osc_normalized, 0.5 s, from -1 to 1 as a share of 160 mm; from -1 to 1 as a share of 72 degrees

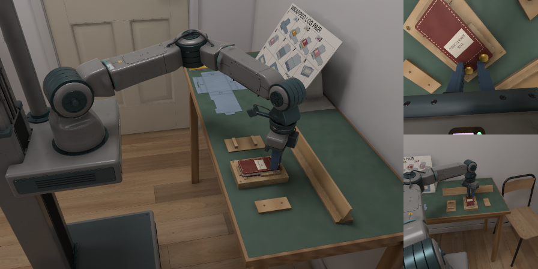R 607 -208 49, 0 -1 -100, 64 77 0, 21. Base. Camera 251 -887 715, 16 78 -61, 98 -20 0

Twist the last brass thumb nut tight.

[0.001, -0.006, -0.003, 0.002, 0.000, 0.445, 0.62, 0.000, 0.000, 0.000]
